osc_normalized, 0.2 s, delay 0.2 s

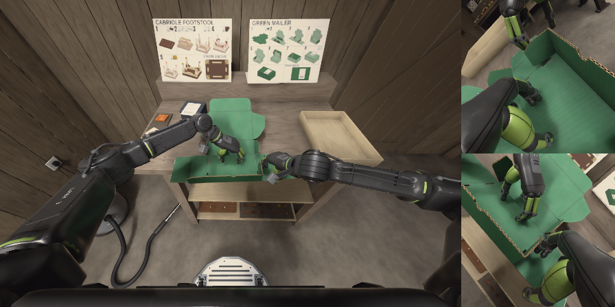R 431 -153 911, 7 3 -100, 94 35 7, 61, tips 15 10 125, 24 86 125, 7 86 125, -10 40 65, -21 39 59. L 524 -2 877, 2 0 -100, 2 100 0, 56, tips 15 -12 125, 23 -83 125, 6 -82 125, -10 -40 66, -22 -39 59. Base. Head 0 49. Camera 99 -2 1410, 66 0 -75, 0 -100 0

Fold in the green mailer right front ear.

[0.005, 0.076, 0.000, 0.004, 0.007, -0.123, -0.08, 0.001, 0.021, -0.002, -0.005, -0.020, -0.002, -0.001, -0.019, -0.003, 0.000, 0.000, 0.000, 0.000, 0.000, 0.000, 0.001, 0.003, 0.000, 0.000, 0.000, 0.000, -0.19, 0.000, 0.000, 0.000, 0.008, -0.001, 0.003, 0.000, 0.000, 0.000, 0.000, 0.000, 0.000, 0.000, 0.000, 0.000, 0.000, 0.000, 0.000, 0.000, 0.000]
